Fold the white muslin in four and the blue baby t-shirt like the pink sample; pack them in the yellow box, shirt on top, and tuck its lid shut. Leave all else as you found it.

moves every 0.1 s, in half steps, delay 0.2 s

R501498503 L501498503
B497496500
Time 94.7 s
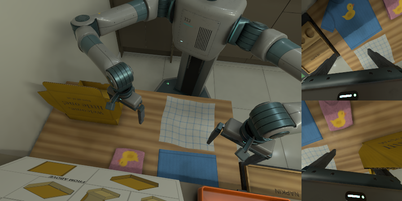C559 R479677339500600500416500554128e435619411 L574660294500600500415500553128e655605318

B489487500
B478474500
B469464500
B465459500
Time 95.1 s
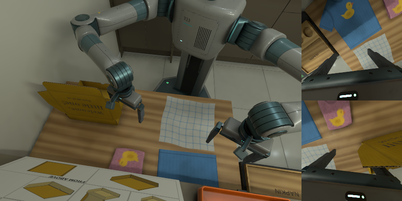C559 R478677345500600501416499554128e432619418 L573661299500600501415499553128e653605324

B467461500
B473468501
R502504492 L502506492 B483480501
B493492502
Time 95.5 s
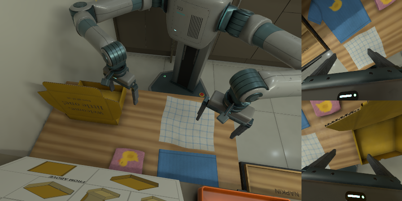C559 R471676367500600500416500554128e426619437 L566660322500600500415500553128e647605344

B499499510
B501501525
B501501542
B500500555
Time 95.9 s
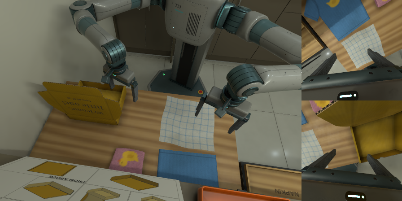C559 R472677366500600500414500552128e426619438 L568661323500600500414500552128e647605347

B499500565
B499500571
B500500573
B500500570
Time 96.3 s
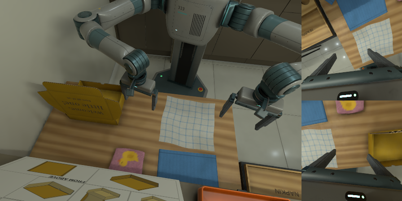C559 R495677352500600500407500537128e436619418 L597660326500600500407500537128e668605361

B500500564
B500500553
B500500540
B500500524
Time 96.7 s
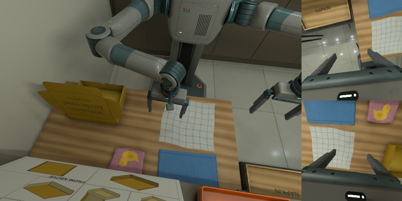C559 R526677340500600500401500516128e457619389 L631661335500600500401500516128e696605389

hold
hold
hold
hold
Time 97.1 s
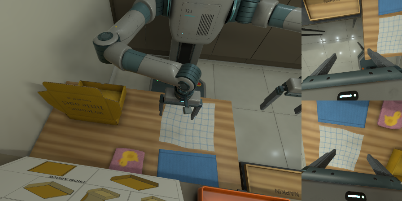C559 R532677338500600500401500512128e461619384 L637660338500600500401500512128e701605394

hold
R499498502
L496498503
R496500503e501498498 Le497494496
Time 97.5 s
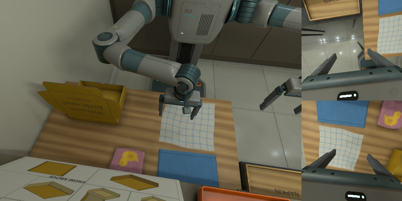C559 R533677338500600500401500512128e461619384 L638660338500600500401500512128e701605394

Re501494498 Le498490495
Re501490498 L499500502e500484496
R499500502e501488498 Le502480497
Re501486498 Le502478497
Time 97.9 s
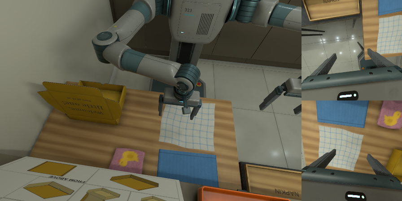C559 R532677338500600500401500512128e461618384 L637660338500600500401500512128e701604394

Re501484498 Le503474495
Re501480498 Le501472494
Re501478498 Le501470494
Re501478498 L498498503e501468494
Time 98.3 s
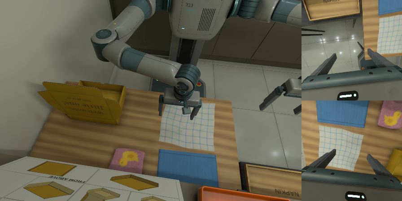C559 R532677338500600500401500512128e461616384 L637661338500600500401500512128e701601394

Re501478498 Le500468496
Re503480499 Le500470496
R498498503e503482499 Le498472495
Re503482499 Le498476495
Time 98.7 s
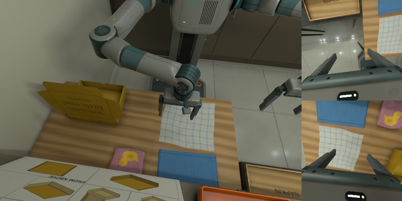C559 R532677338500600500401500512128e461612384 L637661338500600500401500512128e702596394

Re503484499 L498496503e498478495
Le497486494
R499496502
L499496502
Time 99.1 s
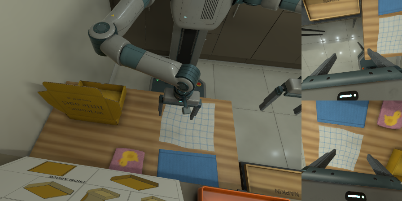C559 R532677338500600500401500512128e461608384 L637661338500600500401500512128e702591393

hold
hold
R499498502500500500490 L495498502500500500490
R495502497 L480506495
R491510492500500500489 L461516487500500500481
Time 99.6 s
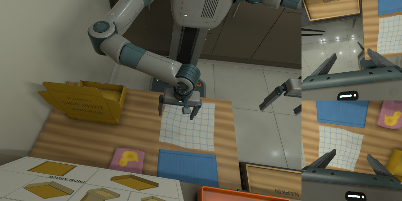C559 R532677338500600500401500512128e461607384 L637661338500600500401500512128e702590393

R487516486 L442528477e451504452
R485522482500500500490 L430534470500500500490e440508443
R482524479 L418538463e430510437
R481526478498500499490 L411542462498502499490e422516435
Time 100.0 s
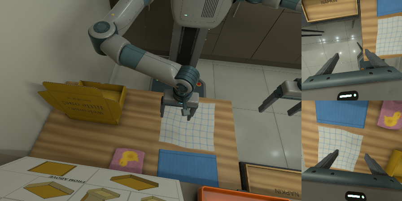C559 R531679337500600501401500512097e461608384 L631664336500600501401500512097e696591387

R479526477 L403546459e412522432
R478528474498502499490 L398548456497500501490e405526433
R476530473 L394552456e402526438
R479534472500500500489 L393554454497500501490e396532439
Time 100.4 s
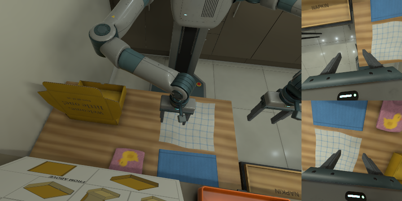C559 R528683332500600500401500512077e461610384 L617671329501600501401500513077e683593377

R479532472 L395556455e392538444
R479530472499500502490 L397554455497502501489e393538449
R481534476 L403558459
R482536479498502499490 L409556462499500502490
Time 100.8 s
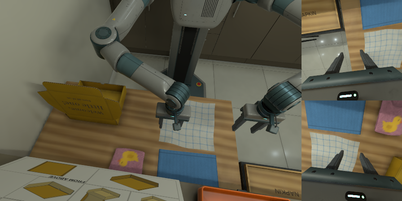C559 R525688328500600501401500513066e461613384 L602679322500600501401500512067e671597370

R486534480498500499500 L420554467
R485534482498500499490 L429554471497500501490
R490534485 L441550478
R494534490 L454550483
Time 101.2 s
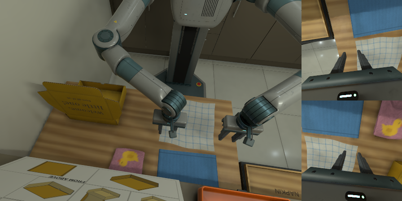C559 R522695324500600500401500513036e463616384 L585690314500600501401500513036e651605363

R497534494 L466548490
R497534496 L473550494
R499538497 L481550496
R499538497 L486550497
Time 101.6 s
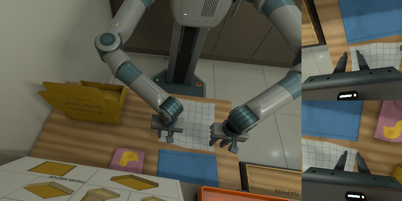C559 R521701321500600500401500513036e464620384 L578699312500600500401500513036e644610361

R500534500 L489544499
R500526500 L491536500
R500516500 L495522502
R501508503
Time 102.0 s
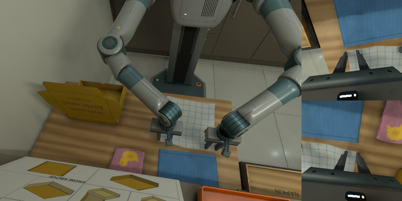C559 R521707321500600500401500513036e466623384 L575707311500600500401500513036e640615361

L499500502500500500500
hold
hold
hold
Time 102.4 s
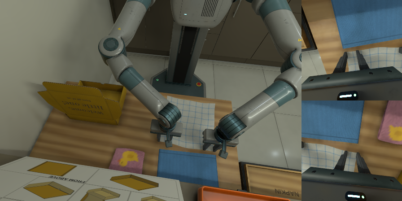C559 R521709321500600500401500513036e466624384 L575709311500600500401500513036e639616361

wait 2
R501496503 L503496504
R501494503
hold
R501496503 L501496503
hold
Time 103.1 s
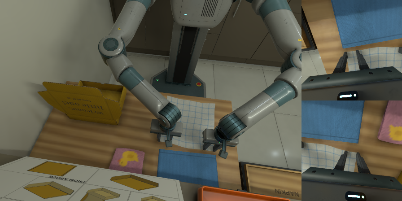C559 R521709321500600500401500513036e466623384 L575709311500600500401500513036e639616361

hold
R501502503 L499500502
R503506502 L497506501
R506510501 L497510501
R504510500 L497512501
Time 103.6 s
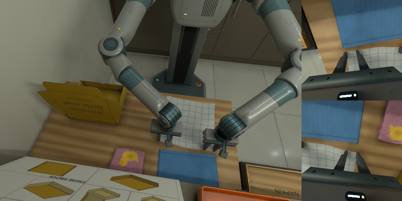C559 R521709321500600500401500513036e466623384 L575709311500600500401500513036e639616361

R503510502 L499510502
R501508503
L499508502
R499506502 L499506502
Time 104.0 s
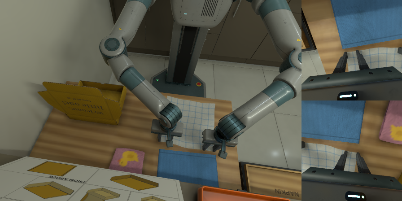C559 R521710321500600500401500513036e467624384 L574710311500600500401500513036e638617361

R501506503500500500490 L498506503500500500492
R503506502500500500490 L496506503
R503504502500500500490 L494506503500500500490
R503504502500500500497 L494504503
R504504500500500500490 L495504504500500500490
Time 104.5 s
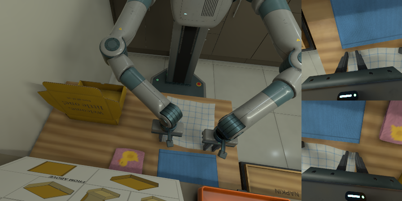C559 R522710321500600500401500513027e467624384 L574710311500600500401500513028e638617361

R506504501 L494504503
R506504501500500500494 L495504504500500500497
L494506503
R505504503500500500497 L494504503500500500495
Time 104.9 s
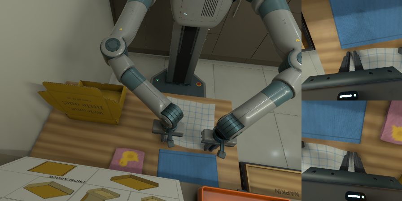C559 R523710321500600500401500513011e468624384 L573710311500600500401500513012e637617361

R506504501 L494504503
R506504501500502500495 L494506503500500500495
R506504501 L494506503
L495504504
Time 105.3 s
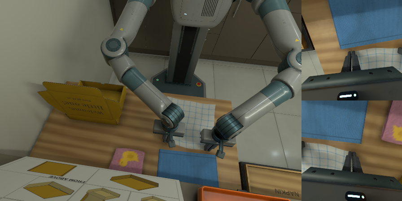C559 R524710321500600500401500513002e469624383 L572710311500600500401500513002e637617361

R503506502500500500500
L498506503
R502504501
hold
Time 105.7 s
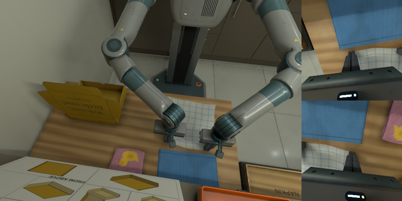C559 R524710320500600500401500513002e469624383 L571710311500600500401500513002e636617361

hold
R503490511495500502500 L500490512495500502500
R504474518490500501500 L503476520490502501500
R505460528485500503500 L505460528485500503500
R505450532483500502500 L506450533483500502500
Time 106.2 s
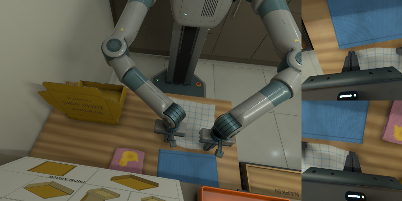C559 R525709321499600497401500513002e467624384 L571709312500600497401500513002e638616361

R507450536481500501500 L509450537483500502500
R507452536481500501500 L508454539483500502500
R508456539483500502500 L508456539482500504500
R507458541483500502500 L509458542482500504500
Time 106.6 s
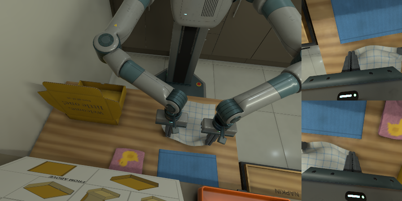C559 R526701326498599487401500513002e460619386 L573701317498599487401500513002e647610362

R509460544483500502500 L508460543482500504500
R508462546483500502500 L509462549483500502500
R509466549483500502500 L509466549483500502500
R508470551482500504500 L510468552483500502500
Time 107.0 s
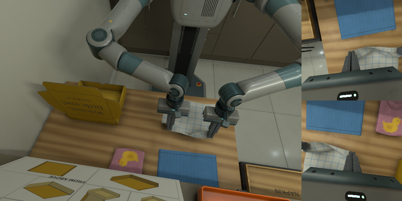C559 R527694333497597477401500513002e455616388 L574695324497597477401500513002e655606364

R509472553482500504500 L510474552483500502500
R511476554482500504500 L511476554483500502500
R512478555483500502500 L511478554481500501500
R510482556483500502500 L512482557481500501500
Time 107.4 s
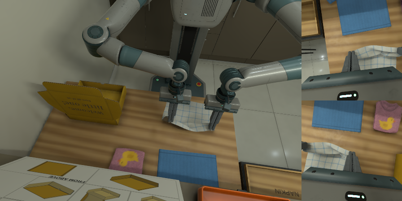C559 R528690341496594467401500513002e452615390 L576690332495594467401500513002e660604365

R512488557483500502500 L511486559481500501500
R512492557482500504500 L511492559483500502500
R512496557482500504500 L511496559482500504500
R512500557482500504500 L512500557483500502500
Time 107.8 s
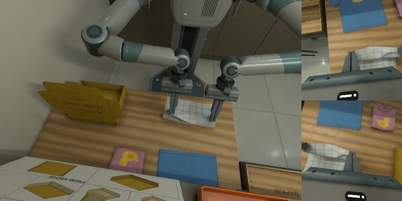C559 R530688350494590457401500513002e451616390 L577688341494590457401500513002e663604366

R512504557483500502500 L512504557483500502500
R512508557483500502500 L512508557483500502500
R510512556482500504500 L511512554480500503500
R511516554480500503500 L511516554480500503500e485540498
